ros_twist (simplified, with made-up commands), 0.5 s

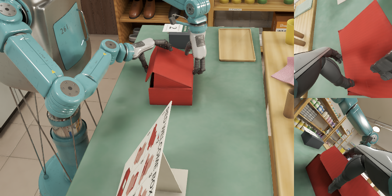R 442 55 970, 42 38 -83, 62 55 56, 96, tips 16 -14 122, 21 104 125, 4 107 125. L 567 89 945, -30 36 -88, -51 72 47, 73, tips 15 -3 124, 20 -92 125, 4 -91 125. Base. Camera 752 -1055 1690, -25 75 -62, 96 26 -7

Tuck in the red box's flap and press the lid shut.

right_twist: {linear: {x: 0.002, y: 0.001, z: 0.002}, angular: {x: -0.02, y: 0.01, z: 0.00}}
right_gripper: {position: 0.096}
right_thumb: {thumb_x: -0.001, thumb_y: 0.002, thumb_z: 0.000}
right_index: {index_x: 0.000, index_y: 0.000, index_z: 0.000}
right_middle: {middle_x: 0.000, middle_y: 0.000, middle_z: 0.000}
left_twist: {linear: {x: -0.001, y: 0.001, z: 0.000}, angular: {x: 0.00, y: 0.01, z: 0.00}}
left_gripper: {position: 0.072}
left_thumb: {thumb_x: 0.000, thumb_y: 0.000, thumb_z: 0.000}
left_index: {index_x: 0.001, index_y: 0.002, index_z: 0.001}
left_middle: {middle_x: 0.000, middle_y: 0.000, middle_z: 0.000}
cmd_vel: {linear: {x: 0.000, y: 0.000}, angular: {z: 0.000}}
